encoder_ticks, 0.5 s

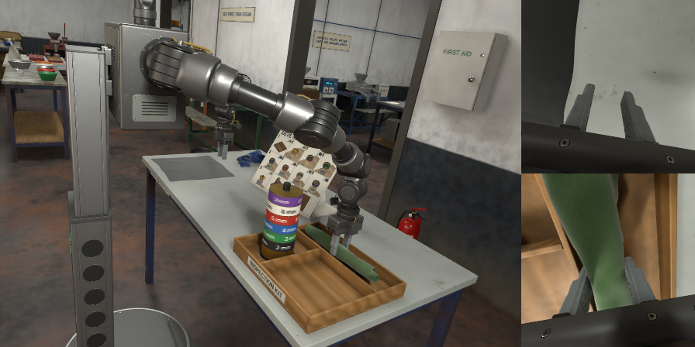R joints 76 34 -118 55 -54 10 23, 582 -418 59, 0 0 -100, 100 8 0, 39. L joints 87 42 -118 107 -61 -10 -23, 459 307 142, 0 0 -100, 6 -100 0, 35. Torso joints 885. Base. Camera -175 -1183 654, 47 82 -34, 88 -45 12
2911,2430,707,2674,1438,2156,2312,39,3042,2523,701,3268,1349,1929,1781,35,885,0,0,2048

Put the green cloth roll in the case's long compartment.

2870,2348,679,2499,1459,2238,2267,33,3042,2523,701,3269,1349,1929,1782,35,885,0,0,2048
